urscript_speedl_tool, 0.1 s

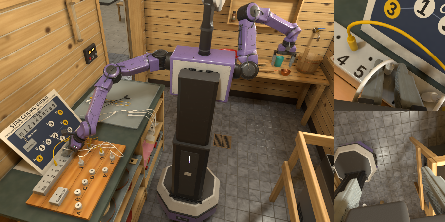R 734 661 1334, 0 100 0, 97 0 -24, 94. L -547 943 834, -71 69 -16, -22 0 98, 21. Base. Camera 1023, 0 62 79, 100 -1 0

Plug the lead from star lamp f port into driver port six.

speedl(in_tool([0.000, 0.000, 0.000, 0.00, 0.00, 0.00]), a=5) # right
rq_move(0) # right
speedl(in_tool([0.000, 0.003, -0.052, 0.00, 0.00, 0.00]), a=5) # left
rq_move(185) # left
set_base([0.000, 0.000, 0.00])
